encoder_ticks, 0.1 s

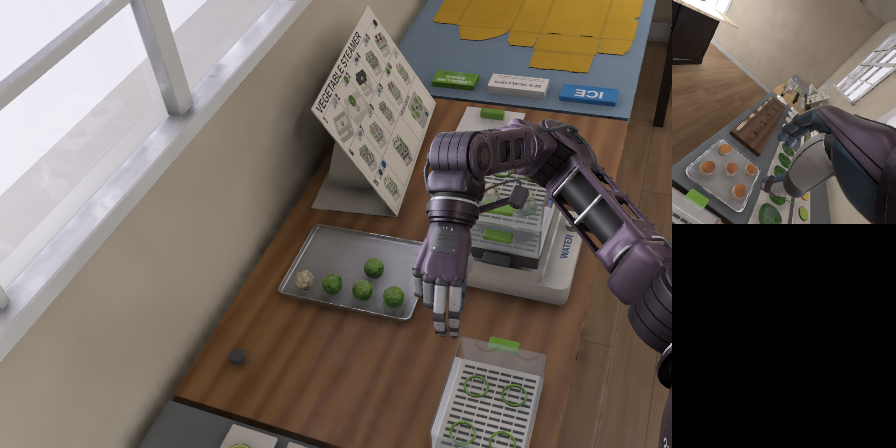R joints 115 82 -77 120 132 -69 -17, 351 -190 326, 8 27 -96, 42 86 28, 45, tips 13 11 104, 20 68 105, 5 68 105, -8 34 56, -18 33 50. Torso joints 635. Base. Camera 475 402 1057, 0 -74 -67, -99 11 -13
3353,2976,1168,3414,3554,1261,1858,45,13,11,104,20,68,105,5,68,105,-8,34,56,-18,33,50,635,0,0,2048

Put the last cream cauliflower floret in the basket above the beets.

3348,2980,1163,3408,3520,1269,1878,45,13,11,105,20,68,105,5,69,105,-8,33,56,-17,32,50,635,0,0,2048
